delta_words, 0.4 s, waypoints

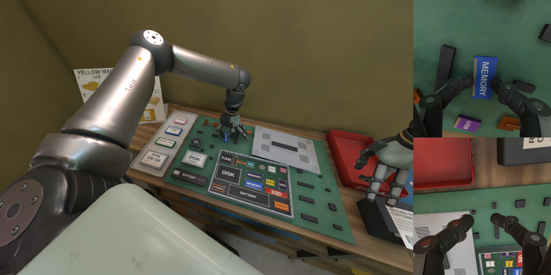R 516 416 224, 0 100 0, -32 0 -95, 21, tips 0 -20 145, 23 102 129, 0 19 147, -23 102 129. L 104 525 489, -3 100 -1, -100 -3 7, 20, tips 0 19 145, 23 -102 129, 0 -18 147, -23 -102 129. Base. Head 30 48. Camera 551, 0 74 67, 100 0 0

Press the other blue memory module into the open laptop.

R right 0 open 1t500500500i500500500m500500500r500500501 L right 0 close 8t500493500i500500500m500501499r500500500 B500500500
